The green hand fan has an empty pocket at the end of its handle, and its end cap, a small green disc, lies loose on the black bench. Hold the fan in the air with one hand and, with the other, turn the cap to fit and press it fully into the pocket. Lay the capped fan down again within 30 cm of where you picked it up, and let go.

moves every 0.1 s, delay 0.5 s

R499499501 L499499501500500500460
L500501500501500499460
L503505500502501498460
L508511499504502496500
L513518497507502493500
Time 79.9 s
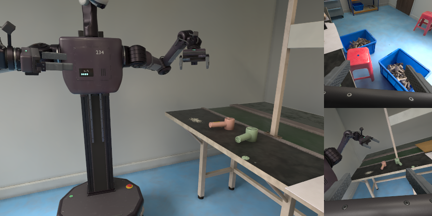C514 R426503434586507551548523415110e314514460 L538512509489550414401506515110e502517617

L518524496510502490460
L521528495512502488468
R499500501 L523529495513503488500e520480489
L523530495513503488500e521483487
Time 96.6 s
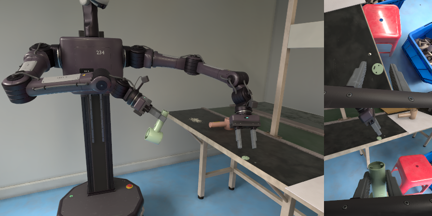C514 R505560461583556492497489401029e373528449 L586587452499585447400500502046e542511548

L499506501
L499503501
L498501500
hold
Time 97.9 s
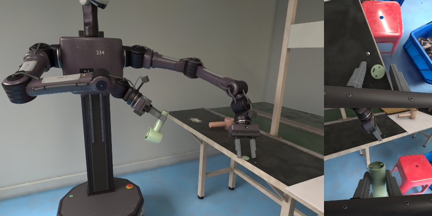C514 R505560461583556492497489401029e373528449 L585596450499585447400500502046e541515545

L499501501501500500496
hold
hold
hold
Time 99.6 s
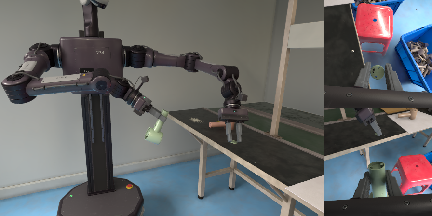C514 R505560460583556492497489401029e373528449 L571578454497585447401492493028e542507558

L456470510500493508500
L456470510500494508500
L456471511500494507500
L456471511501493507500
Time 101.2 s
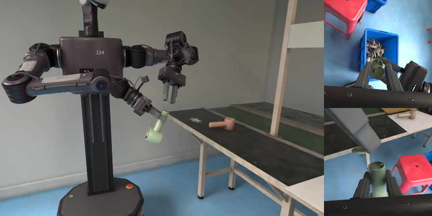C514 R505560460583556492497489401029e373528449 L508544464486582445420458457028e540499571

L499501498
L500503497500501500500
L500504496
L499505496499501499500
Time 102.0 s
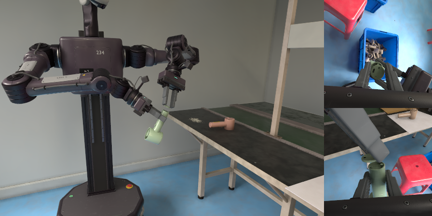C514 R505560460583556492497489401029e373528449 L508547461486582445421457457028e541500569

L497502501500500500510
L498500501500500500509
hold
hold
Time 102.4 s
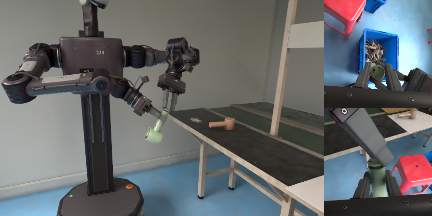C514 R505560460583556492497489401029e373528449 L507549460486582444420457458028e541501568

hold
L499498501
L499496501
L500494501
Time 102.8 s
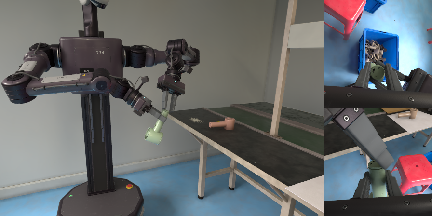C514 R505560460583556492497489401029e373528449 L507550459486582444420457458028e541501567

L500494502
hold
L499498501
L499499500500500500476
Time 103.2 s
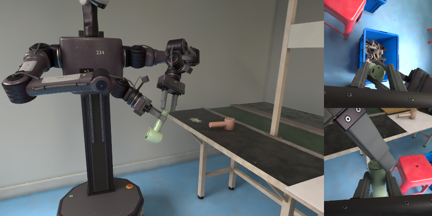C514 R505560460583556492497489401029e373528449 L507550459486582444420457458037e541501567

hold
hold
hold
hold
hold
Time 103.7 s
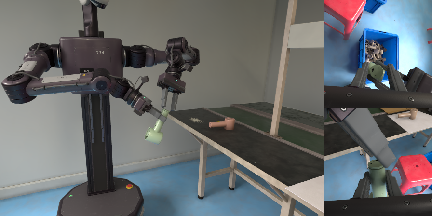C514 R505560460583556492497489401029e373528449 L507549460486582444420457458037e541501568

hold
hold
hold
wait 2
L498500501
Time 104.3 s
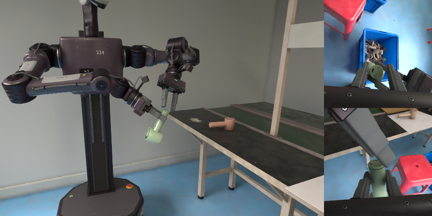C514 R505560460583556492497489401029e373528449 L507549460486582444420457458028e541501568

L497501501
L496504500
L495507500
L494510500
L493512501
L492514501
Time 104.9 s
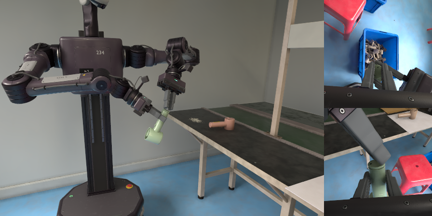C514 R505560460583556492497489401029e373528449 L507549460486582444420457458013e541501568

L491515501
L491516501
L492515501
hold
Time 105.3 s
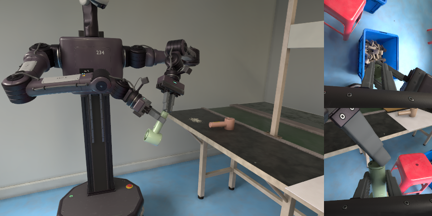C514 R504562460582557492497489401029e373528449 L506551459486581444420457458013e541501567

hold
hold
L496505502
L497502502
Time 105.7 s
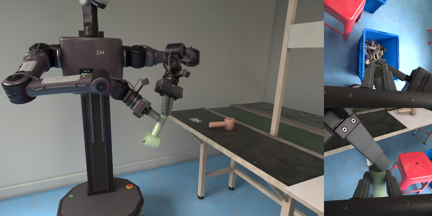C514 R504563460581558492497489401029e373528449 L505555459487581443420457458013e541501567

L500496502
L503490503500501500536
R501493501501499498500 L506485503497503500500
R499498500502498499500 L509484503494506500500
R499499499505497498500 L510488504491509499500
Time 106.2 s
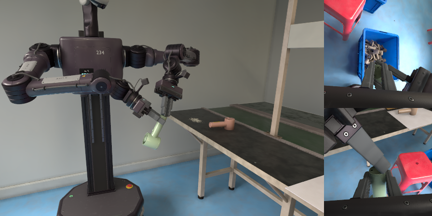C514 R504562460581558492497489401029e373528449 L505555459487581443420457458013e541502567

R501499500508495497500 L510495505489511498500e490490529
R502498500510494496500 L509499506488512497500e488490527
R502498499511494496500 L508502506489512497500e490490523
R501498499511493496500 L505507508490513498500e491492516
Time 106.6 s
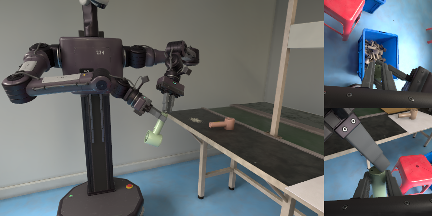C514 R505559461583555493498490401029e373528449 L507551460485580443419457460015e541500570

R501498499511493496500 L502508507489513498500
R501498499511494496500 L498511506489513498500
R502497499511494495500 L495515505490514498500
R502497499511493495500 L493519506490514499500
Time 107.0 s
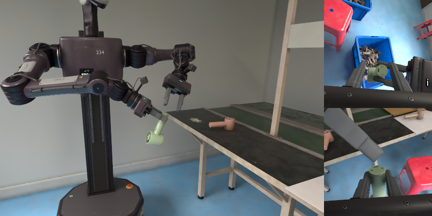C514 R506559460585552504505501400029e371529450 L511548461477571434413454481049e536495582

R501497499511493495500 L491520506491513499500
R501497498511494496500 L490519505492512499500
R501497499511494496500 L488518503494511499500
R500497500509495497500 L486516497496508499500
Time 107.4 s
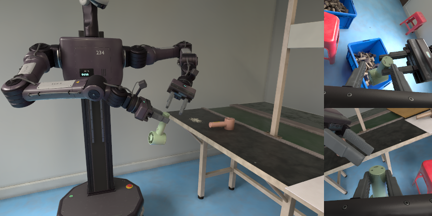C514 R507559459587544521515517403029e371532451 L513552464465561429410456506049e533492588

R500498499506496498500 L485513491498505500500
R499498500503498498500 L485511488499503500500
R499499501501499499500 L486510487
L490507490
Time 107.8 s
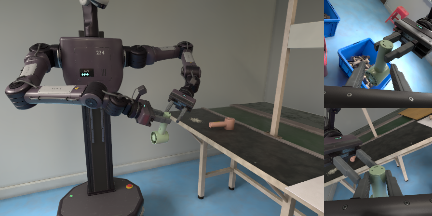C514 R508558458587533537526532409029e374534452 L510561466452552429413460530049e534492586

L493504493500500500500
L496502497
hold
hold
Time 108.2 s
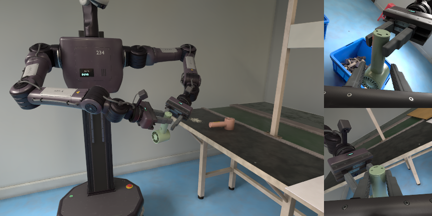C514 R509558458585525545533540415029e377534453 L504568463445549432417462539049e537497579

L499499500500500500460
L499499500500500500460
L499499501500500500460
hold
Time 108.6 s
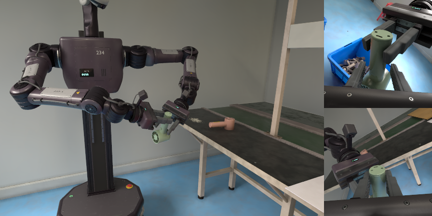C514 R509558458585525546534540415029e377534453 L501570459445549432417462540049e539500576

hold
L498499500500500500461
L498498500
L498498501
hold
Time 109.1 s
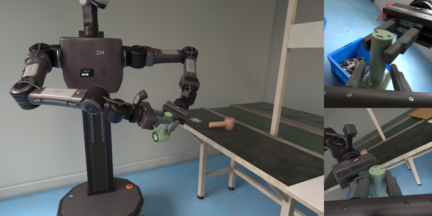C514 R509558458585525546534540415029e377534453 L501571459445549432417461539049e539500575

hold
hold
hold
R499499500500500499525
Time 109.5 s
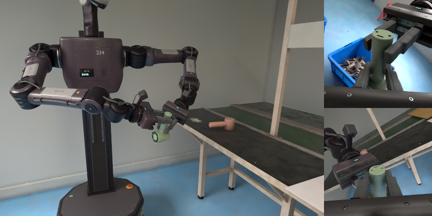C514 R509558458585526546533541415029e377534453 L501571459445549432416462539028e539500575

hold
hold
hold
hold
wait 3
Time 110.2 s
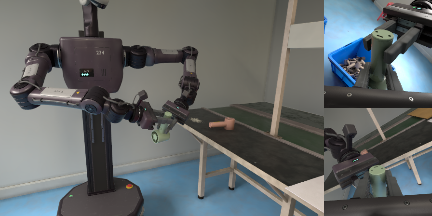C514 R509558458585525546534541415029e377534453 L501571459446549432416461539028e539500575

R496499500
R493498498
R487495495 L501499501500500498500
R480493491 L505500503501501497500
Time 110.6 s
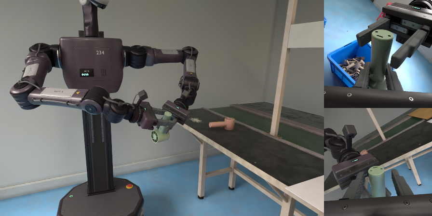C514 R509558458585525546534540415054e377534453 L501570459445549432417461540028e539500575

R474492487 L513501506503502494500
R470490485500500500500 L522502508504502490500
R472491486 L530503511506502487500
R477493489 L535504514507503485500
R484494493 L539504515508504484500
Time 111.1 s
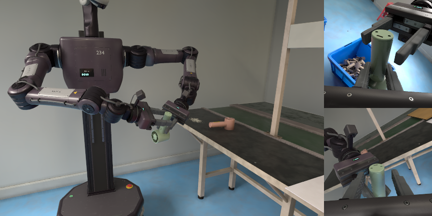C514 R506557457585525546534540415054e374534452 L501571459446550432416462539028e539499576

L539504515508504483500
L539504514508504483500
L540504514508504483500
L540504515508504483500
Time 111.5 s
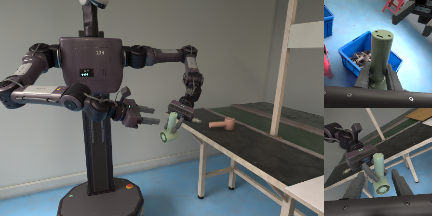C514 R494553450586525545533540415054e364532450 L511572463451561437413471540028e538498577

L540503515508503483500
L539503515508503483500
L540503515508504483500
L540502515508504483500
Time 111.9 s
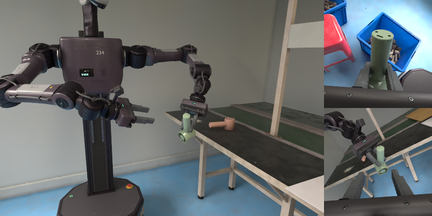C514 R491552448585525546534541415054e361531450 L529574469466578448410489543028e538497577

L540502514508503482500
L540502514508503482500
L540501515508503483500
L540501515508504483500
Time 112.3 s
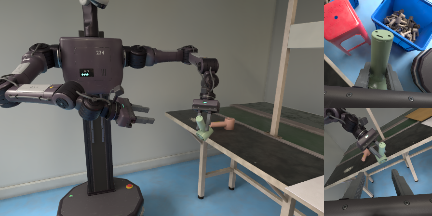C514 R491552448585525546534540415054e361531450 L547576475485590460412507548028e539498575

L540501515508504483500
L540503515507503483500
L539506514507503483500
L536511513507503484500
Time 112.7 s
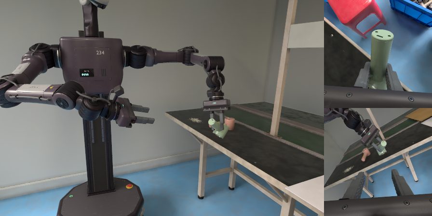C514 R491552448585525546533540415054e361531450 L566578481508595471419523554028e540500572

L533517511507503485500
L528520509505503488500
L520519508503502491500
L512515506502501494500
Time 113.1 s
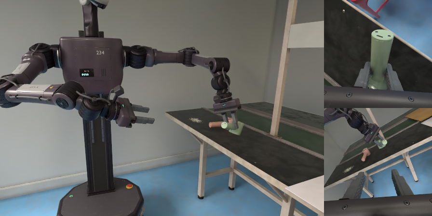C514 R491552448585525546533540415054e361531450 L584579487530593481430535562028e540501570

R498499501 L504510502
L500505501500500499500
hold
hold
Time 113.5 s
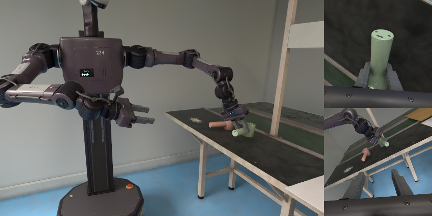C514 R491552448585525546533541415054e361531450 L599586492549586488442542570028e541504568

hold
L499499500500500500518
hold
hold
